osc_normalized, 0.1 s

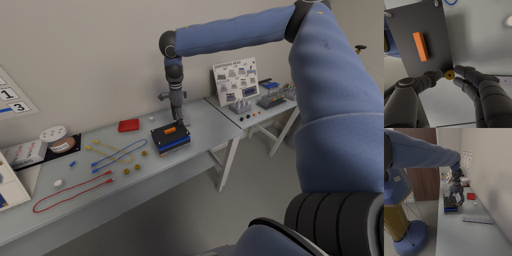R 718 -208 123, 0 0 -100, 99 -13 0, 25, tips 0 -24 177, 15 23 178, -15 23 179. Base. Camera 134 -39 591, 69 -29 -66, -39 -92 0

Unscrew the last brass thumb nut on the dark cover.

[0.001, -0.002, -0.005, 0.000, 0.000, 0.000, 0.68, 0.000, 0.000, 0.000, 0.000, 0.000, 0.000, 0.000, -0.012, -0.001, 0.000, 0.000, 0.000]
